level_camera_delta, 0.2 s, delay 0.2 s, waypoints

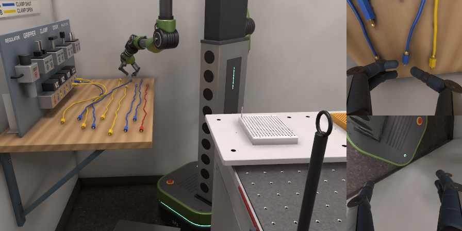R 325 723 1723, -37 92 15, -89 -40 22, 126, tips 0 -75 146, 12 74 147, -12 74 147. L -275 452 1823, 5 97 25, -97 -1 23, 22, tips 0 20 130, 12 -19 131, -12 -19 131. Base. Camera 1346, 0 37 93, 100 1 0

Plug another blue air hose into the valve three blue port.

R499500500501501501500t500500500i500500500m500500500 L499511499500500500501t500499500i500500500m500500500 B500500500
